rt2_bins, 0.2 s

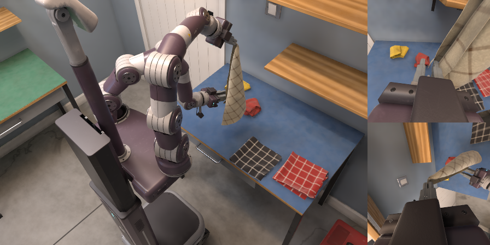R 498 -100 1348, 68 -11 -72, -73 -4 -69, 1. L 521 -50 1005, 90 -23 -38, -25 -97 0, 20. Base. Camera -303 -723 2066, 41 50 -76, 70 -71 -9

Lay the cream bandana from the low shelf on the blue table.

0 128 128 128 128 128 128 255 130 127 127 128 128 128 201 128 128 128
